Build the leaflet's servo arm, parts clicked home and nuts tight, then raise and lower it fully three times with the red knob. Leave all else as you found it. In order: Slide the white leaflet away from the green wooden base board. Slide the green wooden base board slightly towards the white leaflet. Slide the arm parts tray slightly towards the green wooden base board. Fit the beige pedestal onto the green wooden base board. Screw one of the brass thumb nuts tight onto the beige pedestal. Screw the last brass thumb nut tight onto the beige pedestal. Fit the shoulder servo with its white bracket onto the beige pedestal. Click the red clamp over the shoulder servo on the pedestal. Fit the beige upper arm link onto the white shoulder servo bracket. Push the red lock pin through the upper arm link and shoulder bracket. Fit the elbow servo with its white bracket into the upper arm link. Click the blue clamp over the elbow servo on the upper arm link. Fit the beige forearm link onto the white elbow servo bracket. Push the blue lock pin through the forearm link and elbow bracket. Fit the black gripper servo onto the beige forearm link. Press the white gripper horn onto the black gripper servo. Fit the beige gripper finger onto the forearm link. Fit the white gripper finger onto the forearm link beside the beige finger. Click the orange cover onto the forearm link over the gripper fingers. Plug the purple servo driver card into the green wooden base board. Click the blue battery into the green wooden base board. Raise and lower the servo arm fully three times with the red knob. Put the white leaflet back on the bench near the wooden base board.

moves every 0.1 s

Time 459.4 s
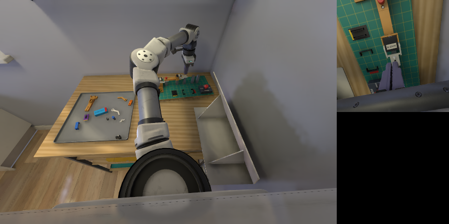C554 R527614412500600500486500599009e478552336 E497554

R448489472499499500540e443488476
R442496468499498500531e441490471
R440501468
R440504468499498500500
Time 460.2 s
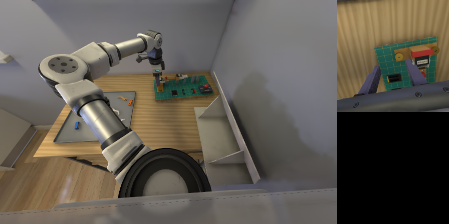C554 R481613386500600501481499598054e437544308 E497554

R441508468499498500500
R441508468
R441508468499498500500
R441508468e475506457
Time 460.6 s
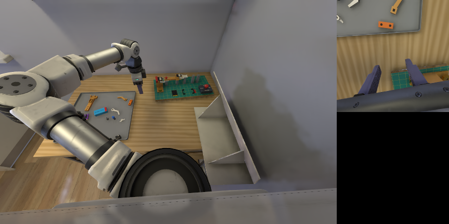C554 R457616373500600500478500598054e424544290 E497554

R441508468499498500500
R441508468500498500500
R442508468500498500500
R442508468500498500500
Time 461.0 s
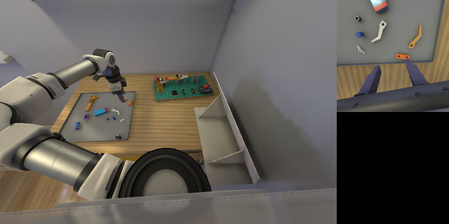C554 R433620360501600500476500597054e416547273 E497554

R441508468
R441508468499498500500
R441507468
R441507468500498501500
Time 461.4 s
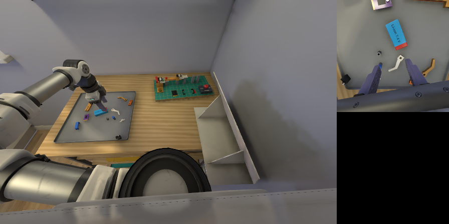C554 R410623347501600500474500596054e413550259 E497554

R441508468500498501500
R442511468500498500500
R445513469500498500500
R451515473
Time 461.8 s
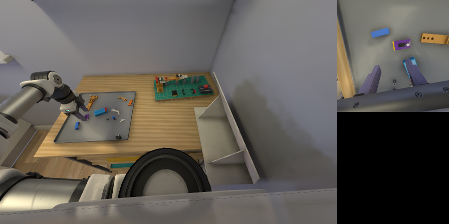C554 R386627334501600500471500596054e411554249 E497554

R460517478
R472517484500499500500
R483515491
R492509496
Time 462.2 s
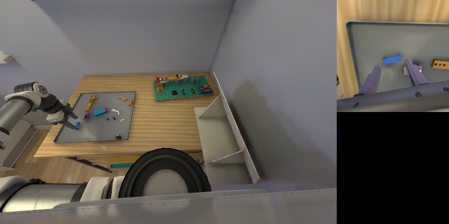C554 R374634327502600501470500595054e411559247 E497554

hold
hold
hold
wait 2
R501500501
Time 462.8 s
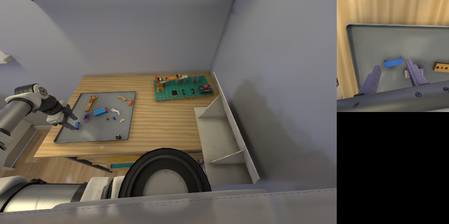C554 R373635327501600501470500595054e410559247 E497554

hold
hold
hold
R500506500
R500512500499500501500
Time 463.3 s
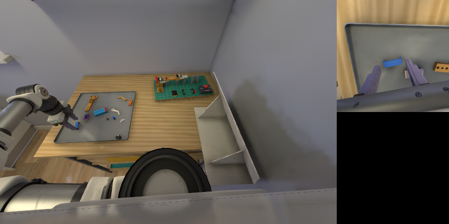C554 R373636327501600500470500595054e410560247 E497554

R500516500e499509501
R500514500e499509500
R500509500e499508500
R500503500e500503499
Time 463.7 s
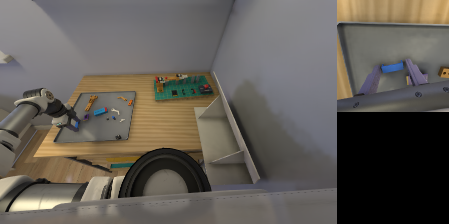C554 R373640327501600500470500595054e410563248 E497554

hold
hold
R500500500500500500460
R500500500500500500460
R500500500500500500460
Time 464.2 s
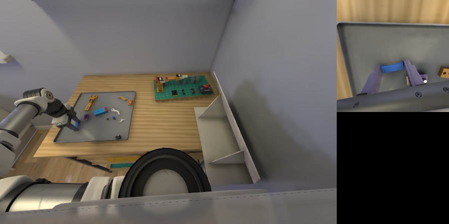C554 R373640327500600500470500595043e410563248 E497554

R500500500500500500460
R500500500500500500490
R500500500500500500490
R500499500500500500490
R501493500
R503486502
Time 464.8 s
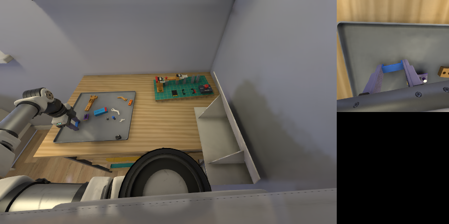C554 R374639327500600500470500595042e410562248 E497554

R511478507
R522474514
R537475522500501500500
R548479529500502500500
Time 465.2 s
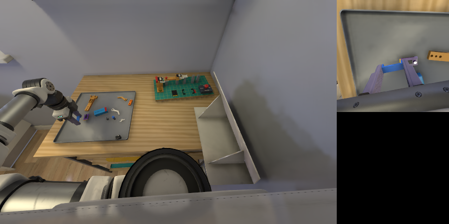C554 R382630332500600500470500595042e411556249 E497554

R555484533500502499500
R557487534500502499500
R557489534500502500500
R557490534500502500500
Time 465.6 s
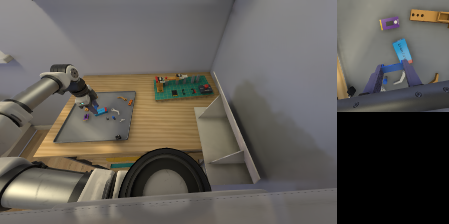C554 R404624346500600500473500596042e413551258 E497554

R557491534500502500500
R557491534500502499500
R557491535500502499500
R557491535500502500500
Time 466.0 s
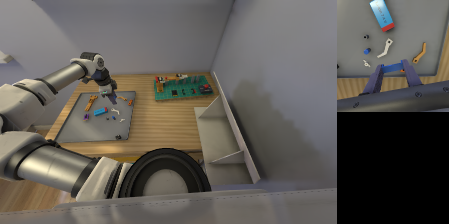C554 R427620360500600499476501597042e416548272 E497554

R558491534500502500500
R558490534501502500500
R557490534501502500500e519500542
R557491534500502500500
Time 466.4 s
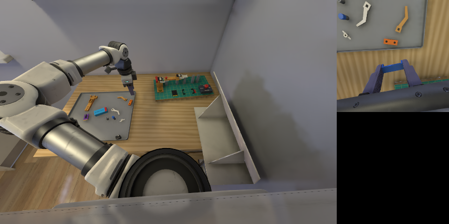C554 R451616374500600500478500598042e423546289 E497554

R557492533500502500500
R557491534500502500500
R557491534501502500500
R557491534501502499500
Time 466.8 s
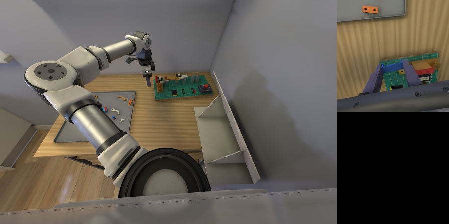C554 R474613387500600499481501598042e435546308 E497554

R557493534501502500500
R557495533500502500500
R558498533500502500500
R556501533501502500500
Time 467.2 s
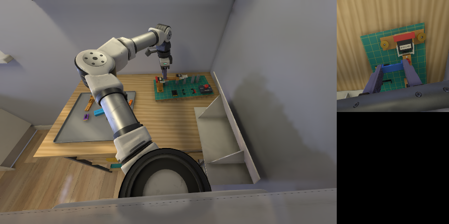C554 R497611401500600499484501599042e453548324 E497554

R549506529501502500500
R541510524501502500500
R527513516
R514515509
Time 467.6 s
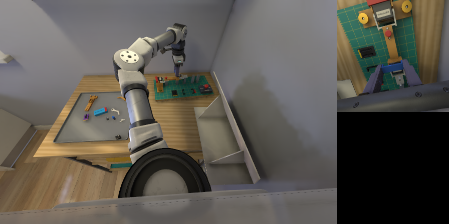C554 R514614411500600499486501599042e470553333 E497554

R504510504
hold
hold
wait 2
R500501500
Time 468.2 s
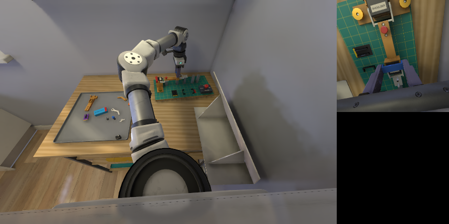C554 R515617412500600500486500599042e471554334 E497554

R500502500500501500500
R500503500
R500504500
R500504500
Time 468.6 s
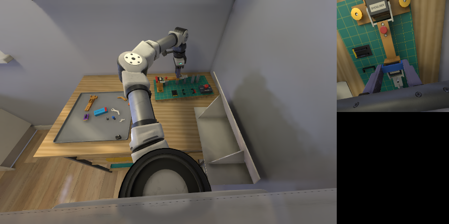C554 R515618412500600500487500599042e471555334 E497554

R500504500
R500504500
R500505500
R500506500
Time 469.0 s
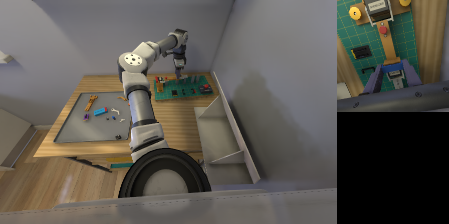C554 R515620412500600499487500599042e471555334 E497554

R500505500
R500503500
R500503500
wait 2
R500508500
R500513500
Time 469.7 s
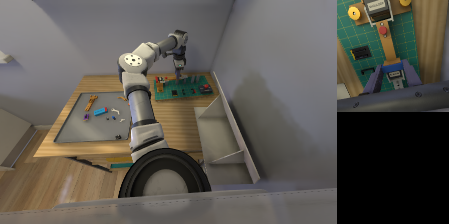C554 R515621412500600500487500599042e471556335 E497554

R500515500
R500517500
R500517500
R500516500
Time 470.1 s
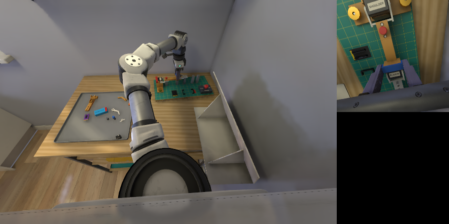C554 R515621413500600500487500599042e471556335 E497554

R500510500
R500503500
R500499500
R501496500
